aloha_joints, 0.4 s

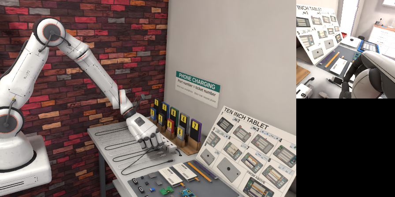R joints -4 25 119 115 -47 -8, 656 -104 85, 41 -1 -91, 8 -100 5, 0, tips 24 56 156, 26 75 157, 10 64 89, -15 60 80, -31 60 72. Torso joints 569. Base. Camera 134 -944 662, 46 83 -32, 88 -48 3
[-0.065, 0.431, 2.069, 2.016, -0.823, -0.134, 0.00, 0.024, 0.056, 0.156, 0.026, 0.075, 0.157, 0.010, 0.064, 0.089, -0.015, 0.060, 0.080, -0.031, 0.060, 0.072, 0.569, 0.000, 0.000, 0.000]

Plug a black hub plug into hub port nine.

[-0.094, 0.075, 2.329, 1.838, -0.846, -0.156, 0.00, 0.026, 0.069, 0.149, 0.029, 0.064, 0.150, 0.010, 0.064, 0.089, -0.015, 0.062, 0.079, -0.031, 0.060, 0.072, 0.568, 0.000, 0.000, 0.000]
